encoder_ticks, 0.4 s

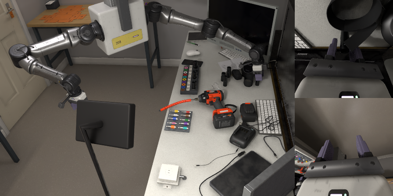R joints 35 94 -56 130 79 -71 96, 310 -441 169, 0 0 -100, -84 -55 0, 64. L joints 62 48 -69 37 74 -64 22, 613 615 66, 17 12 -98, -55 84 0, 36. Torso joints 411. Base. Camera 1524 -594 1091, -71 33 -62, 50 86 -12
2441,3123,1411,3530,2944,1236,3138,64,2756,2596,1265,2468,2894,1315,2293,36,411,0,0,2048

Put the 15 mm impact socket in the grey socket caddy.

2441,3123,1411,3530,2944,1236,3138,64,2752,2601,1266,2479,2892,1320,2300,9,411,0,0,2048
